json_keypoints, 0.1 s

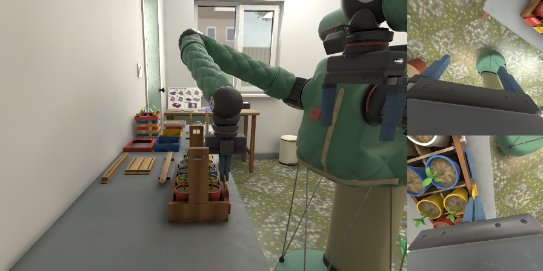R 599 123 78, 0 0 -100, -97 25 0, 2. L 472 398 269, 0 0 -100, 0 -100 0, 110. Base. Camera 850 718 351, -29 -93 -23, -95 30 1
{"right": {"points": [599.2, 123.6, 197.8, 609.7, 120.6, 77.8, 588.7, 126.1, 77.8]}, "left": {"points": [472.7, 398.4, 389.5, 472.5, 333.5, 269.4, 472.4, 463.5, 269.5]}, "base": [0.0, 0.0, 0.000]}

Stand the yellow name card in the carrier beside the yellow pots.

{"right": {"points": [598.4, 123.7, 191.3, 608.3, 120.9, 71.3, 588.6, 126.0, 71.3]}, "left": {"points": [472.6, 398.4, 389.5, 472.4, 333.4, 269.5, 472.3, 463.4, 269.5]}}
